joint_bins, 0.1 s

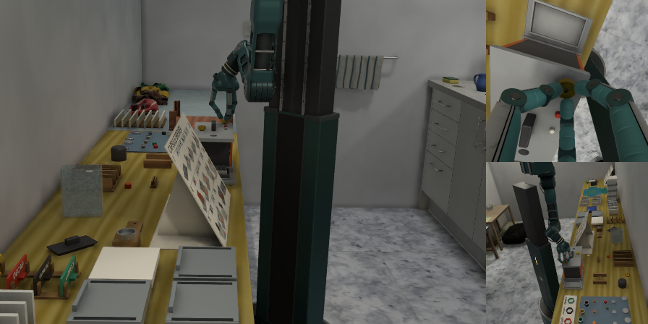R joints 128 6 111 37 -99 122, -84 -310 192, -1 0 -100, -52 85 1, 17, tips 0 -16 153, 17 10 154, -13 7 153. Torso joints 837. Base. Camera 1470 1143 620, -72 -63 -27, -66 75 3

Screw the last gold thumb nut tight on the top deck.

128 128 127 128 129 126 24 128 128 128 128 128 128 128 128 128 128 128 128 128
